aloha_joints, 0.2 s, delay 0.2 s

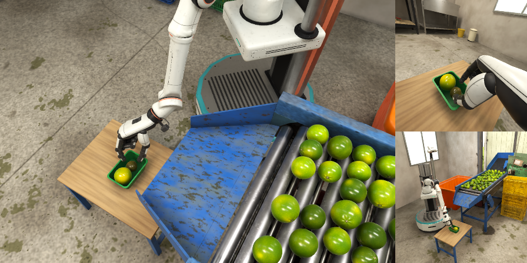R joints -30 72 93 34 -43 36, 682 334 79, 24 38 -89, 96 -22 16, 24, tips 21 35 177, 21 98 178, 9 62 94, -14 60 82, -31 58 75. Torso joints 344. Camera 572 959 1139, -14 -54 -83, -97 25 0
[-0.521, 1.248, 1.623, 0.591, -0.757, 0.631, 0.18, 0.021, 0.035, 0.177, 0.021, 0.098, 0.178, 0.009, 0.062, 0.094, -0.014, 0.060, 0.082, -0.031, 0.058, 0.075, 0.344]

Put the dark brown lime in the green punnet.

[-0.512, 1.005, 1.833, 0.586, -0.714, 0.599, 0.17, 0.021, 0.035, 0.177, 0.021, 0.098, 0.178, 0.009, 0.061, 0.103, -0.014, 0.060, 0.091, -0.029, 0.055, 0.083, 0.344]
